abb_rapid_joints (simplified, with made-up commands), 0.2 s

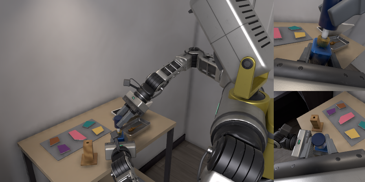R joints 95 43 -99 120 -119 41 41, 464 -15 132, 47 59 -65, 78 -63 0, 32. L joints 16 23 -37 107 61 -29 149, 470 -26 42, 53 -83 -17, -84 -54 0, 40. Torso joints 311. Base. Camera 76 648 627, 38 -82 -43, -91 -42 0
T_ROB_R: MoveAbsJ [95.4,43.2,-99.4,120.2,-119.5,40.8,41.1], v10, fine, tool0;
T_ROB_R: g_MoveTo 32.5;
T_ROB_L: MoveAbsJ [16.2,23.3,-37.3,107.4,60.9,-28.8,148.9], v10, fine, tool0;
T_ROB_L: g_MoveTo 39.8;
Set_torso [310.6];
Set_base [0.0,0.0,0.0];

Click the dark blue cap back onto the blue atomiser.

T_ROB_R: MoveAbsJ [91.7,43.0,-99.9,119.8,-124.2,39.8,42.4], v150, fine, tool0;
T_ROB_R: g_MoveTo 22.5;
T_ROB_L: MoveAbsJ [16.2,23.4,-37.3,107.5,60.8,-28.9,149.0], v10, fine, tool0;
T_ROB_L: g_MoveTo 30.0;
